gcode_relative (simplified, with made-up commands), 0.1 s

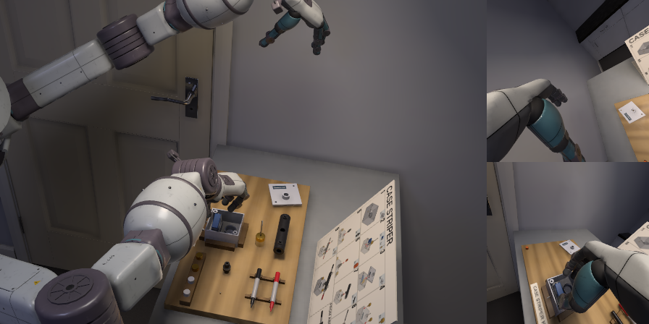R 735 -19 125, -9 23 -97, 92 40 0, 43, tips 21 26 153, 34 87 155, 9 91 155. L 939 194 477, -16 34 -93, -99 -4 16, 119, tips 21 14 152, 30 -130 154, 6 -130 154. Base. Camera 548 -1090 1157, 17 76 -63, 98 -17 6

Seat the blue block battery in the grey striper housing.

T1 G91 G1 X0.7 Y1.6 Z0.8 A-1.2 B2.2 C-4.3 S25.3
T1 M100 (thumb) 0.0 3.1 0.0
T1 M100 (index) 0.0 -1.1 0.0
T1 M100 (middle) 0.0 -3.5 0.0
